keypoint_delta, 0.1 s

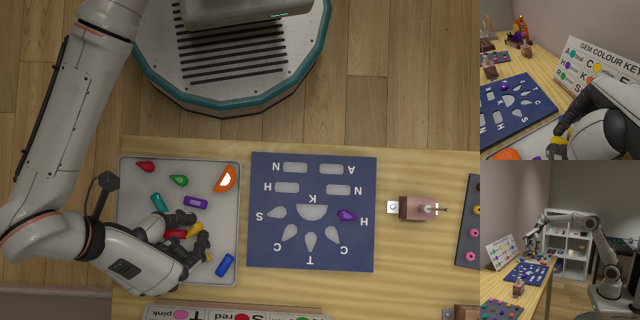R -79 945 -54, 43 85 32, 59 1 -81, 5, tips 22 48 177, 22 84 178, 10 64 89, -15 61 79, -31 59 72. Base. Camera 1011, 0 100 7, 100 0 0

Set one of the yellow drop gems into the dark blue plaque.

R556501497499500498495500507t501510497i501492498m500500500r500501500l501500500 B500500500
